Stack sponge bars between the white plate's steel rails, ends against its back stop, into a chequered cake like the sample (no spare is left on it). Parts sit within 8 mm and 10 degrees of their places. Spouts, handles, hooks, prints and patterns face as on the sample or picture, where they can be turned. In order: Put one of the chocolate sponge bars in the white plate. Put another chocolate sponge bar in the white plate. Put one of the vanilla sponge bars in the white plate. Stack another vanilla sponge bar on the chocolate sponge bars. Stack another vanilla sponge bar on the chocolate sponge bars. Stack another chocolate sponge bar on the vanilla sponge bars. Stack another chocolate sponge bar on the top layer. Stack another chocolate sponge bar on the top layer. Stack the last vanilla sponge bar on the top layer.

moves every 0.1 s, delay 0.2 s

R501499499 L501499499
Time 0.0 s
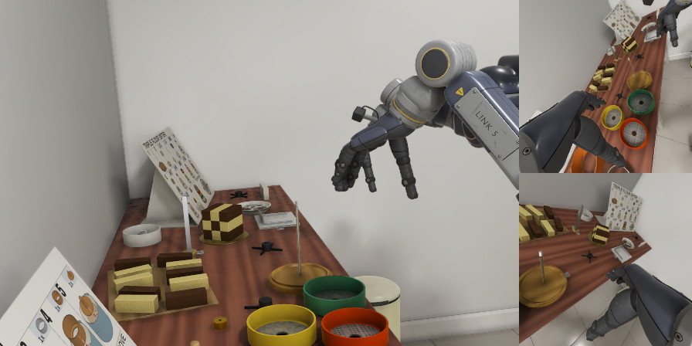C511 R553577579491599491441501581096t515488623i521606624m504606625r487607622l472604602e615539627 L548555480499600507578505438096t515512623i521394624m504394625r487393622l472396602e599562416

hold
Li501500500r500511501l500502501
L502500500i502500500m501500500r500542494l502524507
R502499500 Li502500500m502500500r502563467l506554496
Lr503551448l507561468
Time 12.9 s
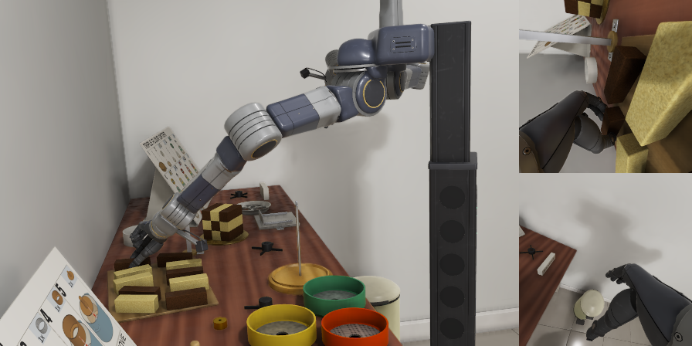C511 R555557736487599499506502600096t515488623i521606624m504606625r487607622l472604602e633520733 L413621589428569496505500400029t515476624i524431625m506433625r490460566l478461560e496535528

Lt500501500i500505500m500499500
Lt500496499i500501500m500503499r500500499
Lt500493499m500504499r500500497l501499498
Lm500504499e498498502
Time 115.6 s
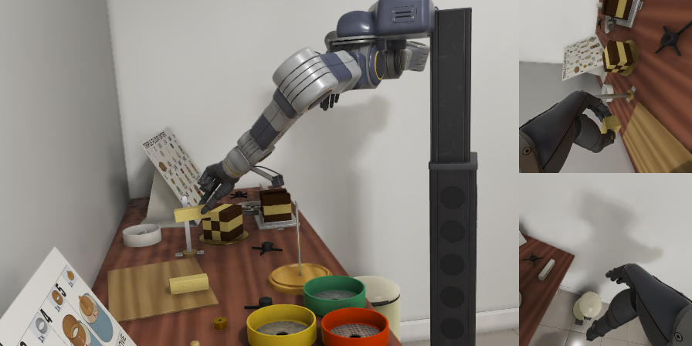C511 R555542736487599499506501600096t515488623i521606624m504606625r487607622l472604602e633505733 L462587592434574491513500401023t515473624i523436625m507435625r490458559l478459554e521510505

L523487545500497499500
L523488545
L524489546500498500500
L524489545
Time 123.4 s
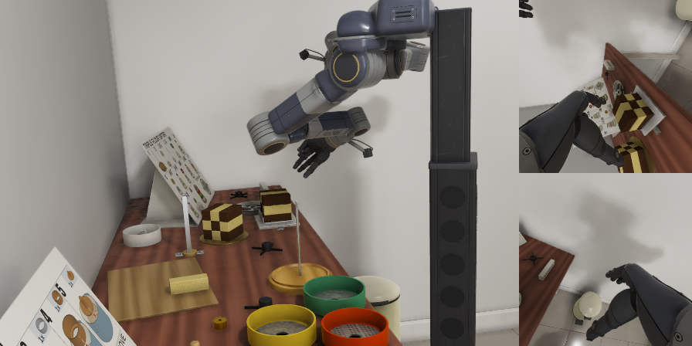C511 R555542736487599499506502600096t515488623i521606624m504606625r487607622l472604602e633505733 L529585671428569491514501401096t515512623i524396625m506394626r490459566l479461560e504546607

hold
hold
hold
hold
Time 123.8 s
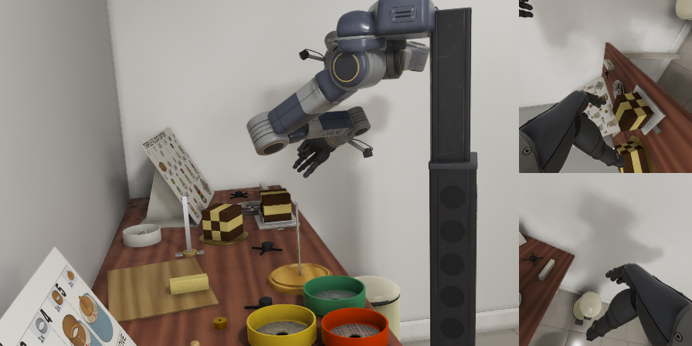C511 R555542736487599499506502600096t515488623i521606624m504606625r487607622l472604602e632505733 L528585670428569491514501401096t515512623i524396625m506394625r490459566l479461560e503546606

L501499499
hold
hold
hold
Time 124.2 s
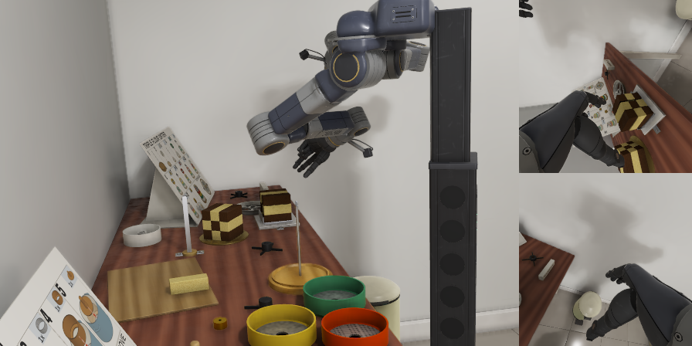C511 R555542736487599499506502600096t515488623i521606624m504606625r487607622l472604602e633505733 L528585670428569491514501401096t515512623i524396625m506394625r490459566l479461560e504546607

done
